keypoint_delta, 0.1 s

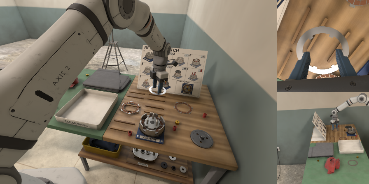R 118 406 629, 1 100 1, 38 0 -92, 47. Base. Camera 1333, 2 57 82, 100 -3 0

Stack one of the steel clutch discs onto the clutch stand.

R490486454498500503500500494
